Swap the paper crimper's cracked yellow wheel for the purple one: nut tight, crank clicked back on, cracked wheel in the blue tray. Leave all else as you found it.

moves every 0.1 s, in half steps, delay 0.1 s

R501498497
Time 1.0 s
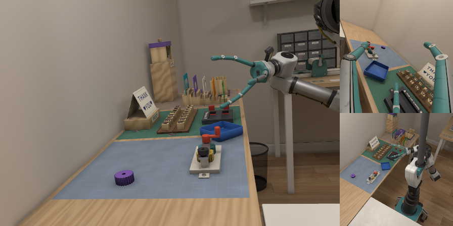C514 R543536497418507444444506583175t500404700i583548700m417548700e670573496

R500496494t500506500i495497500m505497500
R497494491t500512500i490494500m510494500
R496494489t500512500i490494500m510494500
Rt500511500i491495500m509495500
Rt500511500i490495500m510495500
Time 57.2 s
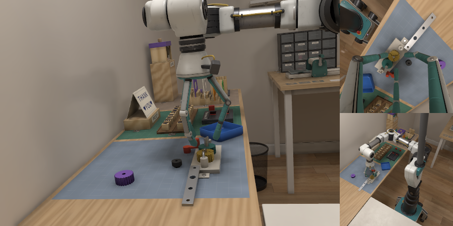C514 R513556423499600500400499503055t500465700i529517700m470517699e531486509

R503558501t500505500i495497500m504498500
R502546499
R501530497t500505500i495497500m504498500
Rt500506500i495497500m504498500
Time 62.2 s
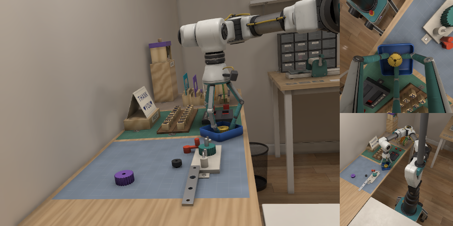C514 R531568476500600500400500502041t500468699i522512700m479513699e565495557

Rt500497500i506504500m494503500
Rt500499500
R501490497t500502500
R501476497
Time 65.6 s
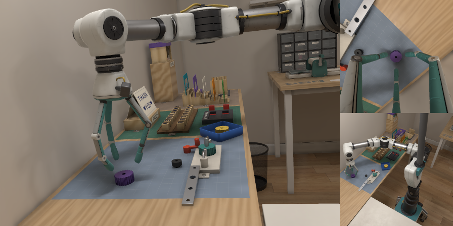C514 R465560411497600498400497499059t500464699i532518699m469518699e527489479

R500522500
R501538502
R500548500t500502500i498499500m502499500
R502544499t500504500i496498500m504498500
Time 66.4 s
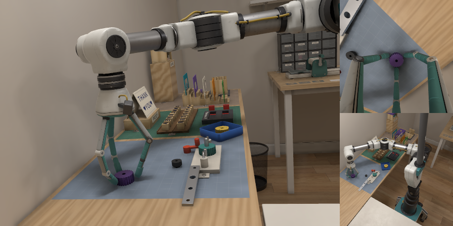C514 R465569412497600498400497499049t500469699i527515700m474515699e527494480

Rt500504500i495498500m504498500
Rt500504500i495498500m503498500
Rt500504500i495498500m503498500
Rt500501500i497498499
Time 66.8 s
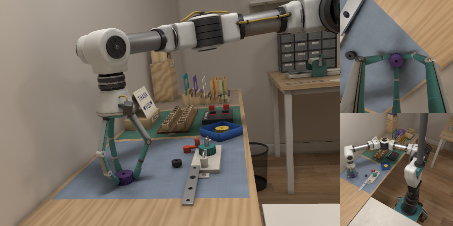C514 R465569412497600498400497499040t500474699i522513700m477514699e527494480

Rt500505499i492495498m508495498
Rt500509497i487492495m513493496
Rt500511497i486492496m514492496
R501492497i486492496m514493496
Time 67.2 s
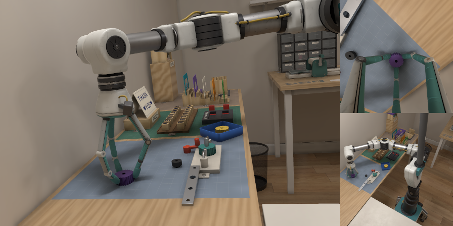C514 R465569412497600498400497499037t500475699i521512699m478513699e527494480

R501480497
R503460497
R504440499t500509498
R518428502
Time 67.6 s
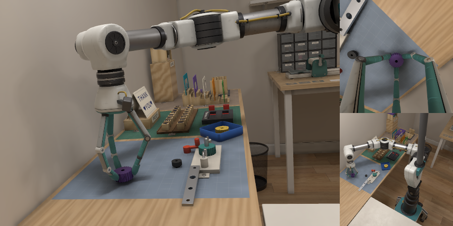C514 R465566411497600498400497499037t500475699i521512699m478513699e527493480

R537426509
R566438514
R598458522
R621474529
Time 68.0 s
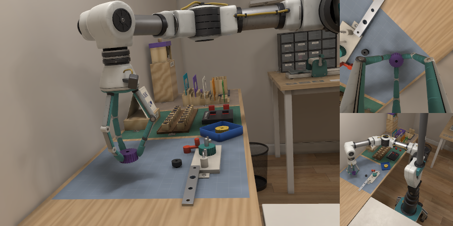C514 R471555413496600498400496499037t500475699i521512699m478513699e527487484

R636484534
R642486534
R642488534
R635488531
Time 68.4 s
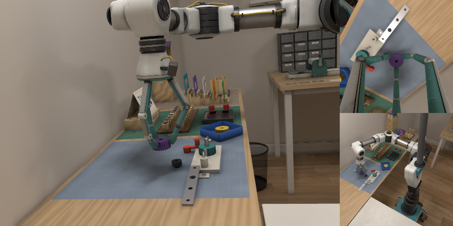C514 R492553418496600498400496499037t500475699i521512699m478513699e529486500

R623490528e517492558
R600500521
R573516516
R545528508
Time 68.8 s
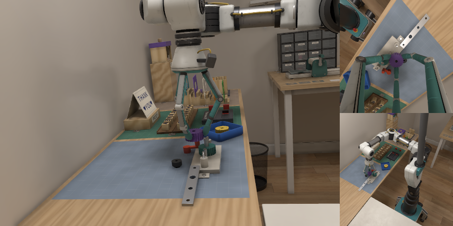C514 R510552423496600498400496499037t500475699i521512699m478513699e532485510

R524532502
R511524501
R506514498
hold
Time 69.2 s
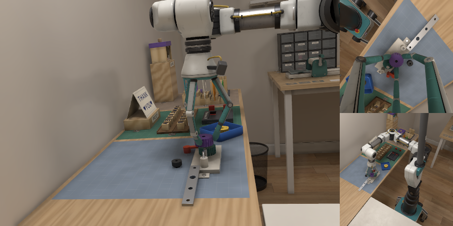C514 R514557424496600498400496499037t500475699i521512699m478513699e532487512

Ri486493496
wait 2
R501500497
R501504496503500501500
R501510496
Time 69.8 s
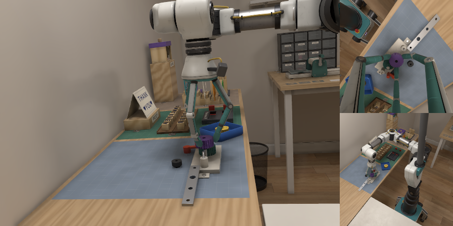C514 R514557424497600498400497499037t500475699i521512699m478513699e532488513

R501518497
R501522497
R502526499
R501526497
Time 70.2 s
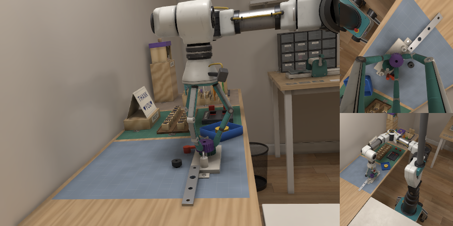C514 R514560424496600499400496499037t500475699i521512699m478513699e532489512

R501526497
R501526497
R502524499m515493496
R502516499
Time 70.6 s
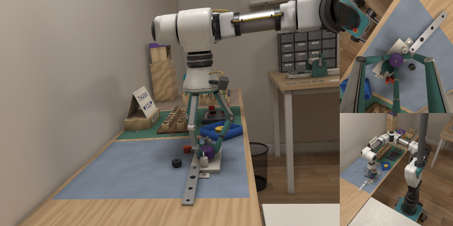C514 R514565424496600499400496499037t500475699i521512699m478513699e532491512

hold
R501502497
hold
hold
hold
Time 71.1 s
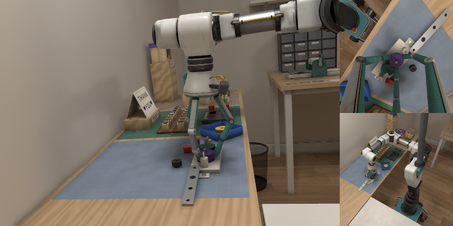C514 R514566424496600499400496499037t500475699i521513699m478513699e532492512

R501498497t500506499i490494497m511495497
R501496497t500502499i496498499m504498499
Rt500499500i501500500m499500500
R501494497t500499500i501501500m499501500
Rt500498500i502501500m499501500
R501492497t500498500i502501500m499501500
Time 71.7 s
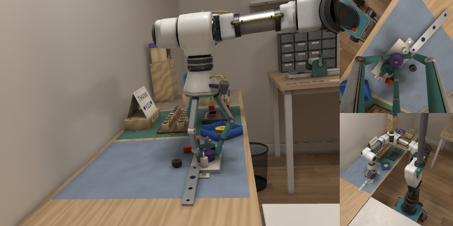C514 R514566424496600499400496499041t500473699i522514700m476514699e532492512

R501486497t500497500i503501500m498501500
R501474497t500499500
R501452497m499501500
R500436494500502500500
